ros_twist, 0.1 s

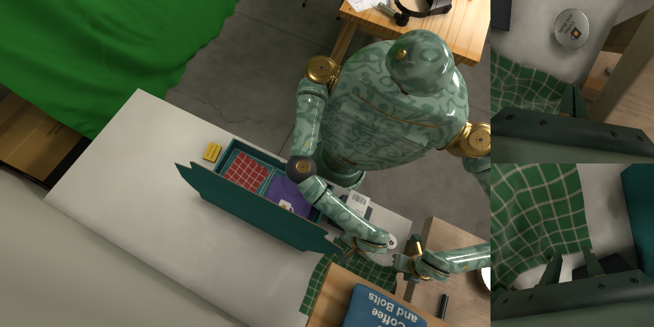R 464 114 830, 0 -1 -100, -21 -98 1, 40. L 451 290 839, 0 1 -100, -15 99 1, 2. Base. Camera 752 -172 1864, -35 -17 -92, -47 88 2

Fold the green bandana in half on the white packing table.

right_twist: {linear: {x: -0.015, y: -0.016, z: -0.009}, angular: {x: 0.00, y: 0.00, z: 0.00}}
right_gripper: {position: 0.040}
left_twist: {linear: {x: 0.000, y: 0.000, z: 0.000}, angular: {x: 0.00, y: 0.00, z: 0.00}}
left_gripper: {position: 0.002}
cmd_vel: {linear: {x: 0.000, y: 0.000}, angular: {z: 0.00}}
